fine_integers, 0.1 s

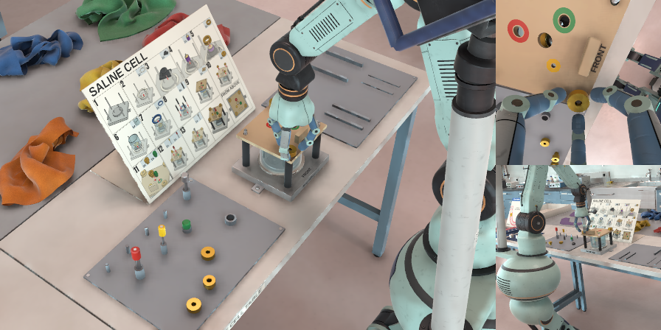R 363 -9 136, 0 -1 -100, -98 20 0, 37, tips 0 -26 147, 23 13 146, -23 13 147. Base. Camera -181 870 1100, 43 -57 -70, -80 -60 -1
36329,-943,13645,19901,-24264,69,3658,0,-2642,14662,2254,1291,14648,-2292,1324,14705,0,0,0

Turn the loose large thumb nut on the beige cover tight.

36341,-943,13645,19635,-24591,75,3109,0,-2142,14662,1854,1091,14648,-1792,1024,14705,-8,9,0
